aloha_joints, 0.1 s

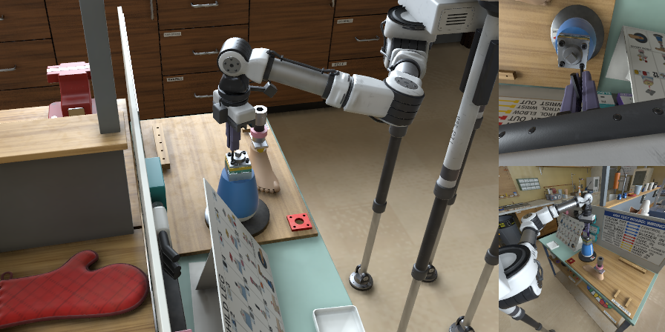R joints -66 98 78 87 -98 -102 139, 754 206 1065, 1 -1 -100, -31 95 -1, 4. Torso joints 667. Base. Camera 989 1281 1865, -20 -76 -62, -97 23 3
[-1.152, 1.711, 1.355, 1.515, -1.710, -1.783, 2.431, 0.04, 0.667, 0.000, 0.000, 0.000]

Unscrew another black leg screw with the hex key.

[-1.153, 1.700, 1.360, 1.523, -1.699, -1.778, 2.450, 0.00, 0.667, 0.000, 0.000, 0.000]
